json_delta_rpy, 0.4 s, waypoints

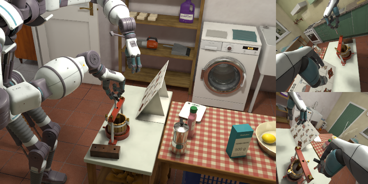R 570 -153 303, 4 3 -100, 88 47 4, 5, tips 22 40 152, 25 75 154, 9 56 79. L 602 181 285, 0 0 -100, -57 82 0, 40, tips 21 -28 154, 30 -88 155, 6 -88 155. Base. Camera 816 -1286 1061, -10 84 -54, 99 13 2

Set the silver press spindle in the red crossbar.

{"right": {"position": {"x": -8.2, "y": 68.5, "z": -15.7}, "rotation": {"roll": -0.1, "pitch": 0.0, "yaw": -6.6}, "grip": 0.00, "thumb": {"thumb_x": 2.0, "thumb_y": 15.2, "thumb_z": -4.5}, "index": {"index_x": 2.0, "index_y": -14.7, "index_z": -4.6}, "middle": {"middle_x": 0.0, "middle_y": 0.1, "middle_z": 0.1}}, "left": {"position": {"x": 0.4, "y": 0.0, "z": 0.2}, "thumb": {"thumb_x": -0.1, "thumb_y": -0.1, "thumb_z": 0.0}}, "base": {"forward": 0.1, "left": 0.0, "turn_left": 0.0}}
